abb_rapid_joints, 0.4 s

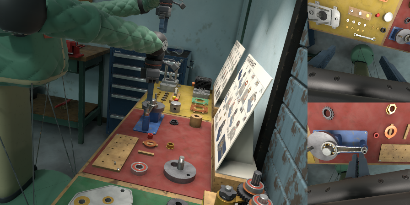R joints 103 49 -108 118 -87 79 -125, 678 -187 141, 0 -1 -100, 23 -97 1, 4. L joints 108 54 -87 120 -73 100 -113, 635 225 362, 0 0 -100, 0 -100 0, 110. Torso joints 688. Base. Camera 848 -1135 475, -15 93 -35, 97 20 11
T_ROB_R: MoveAbsJ [103.0,48.7,-107.9,118.1,-86.7,79.1,-125.5], vmax, fine, tool0;
T_ROB_R: g_MoveTo 4.3;
T_ROB_L: MoveAbsJ [107.6,54.5,-87.0,119.6,-72.8,99.8,-113.1], vmax, fine, tool0;
T_ROB_L: g_MoveTo 110.0;
Set_torso [687.8];
Set_base [0.0,0.0,0.0];

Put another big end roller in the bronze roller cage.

T_ROB_R: MoveAbsJ [101.5,39.9,-105.4,113.7,-85.3,79.4,-124.3], vmax, fine, tool0;
T_ROB_R: g_MoveTo 0.0;
T_ROB_L: MoveAbsJ [107.6,54.5,-87.0,119.7,-72.8,99.7,-113.0], vmax, fine, tool0;
